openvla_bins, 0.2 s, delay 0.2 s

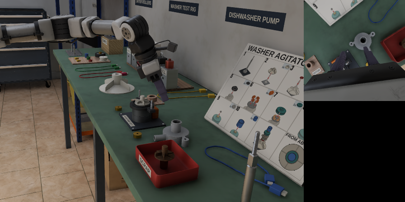R 38 -23 948, 40 85 34, 3 36 -93, 55. Camera 448, 4 -93 -35

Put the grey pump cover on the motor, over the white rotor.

134 142 125 128 129 129 128
